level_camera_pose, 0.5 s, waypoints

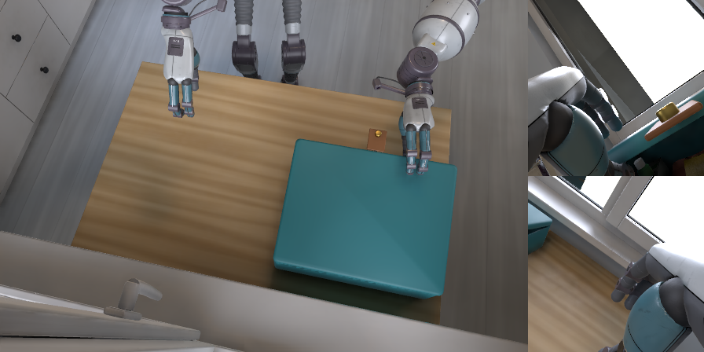R -217 865 560, -2 98 -18, -12 -18 -98, 65, tips 21 16 153, 30 101 155, 6 101 155. L 321 940 405, -1 61 -79, 9 79 61, 46, tips 21 -25 154, 30 -91 154, 6 -92 154. Camera 1873, -4 93 37, 100 4 0
R446716390498598482488482402065t500500500i500500500m500500500 L580735351499561421509579561046t500500500i500500500m500500500

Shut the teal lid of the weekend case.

L580739353499562421509579561045t500499500
